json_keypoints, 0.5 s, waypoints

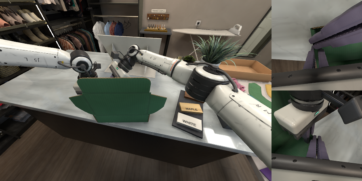R 487 175 86, -36 68 -65, 88 48 2, 4. L 443 183 26, 1 0 -100, 1 -100 0, 10. Base. Head 0 45. Camera 149 -1 434, 71 0 -70, 0 -100 0
{"right": {"points": [529.6, 94.0, 163.1, 476.3, 169.2, 85.4, 497.7, 181.0, 85.9]}, "left": {"points": [442.0, 183.2, 146.0, 443.2, 168.6, 25.9, 442.8, 198.3, 26.0]}, "base": [0.0, 0.0, 0.000], "head": [0.001, 0.779]}

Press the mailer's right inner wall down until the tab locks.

{"right": {"points": [530.4, 96.1, 132.7, 475.9, 167.8, 52.2, 500.1, 181.0, 52.3]}, "left": {"points": [443.1, 182.9, 144.4, 443.1, 169.0, 24.4, 443.0, 197.3, 24.4]}, "base": [0.0, 0.1, 0.000]}
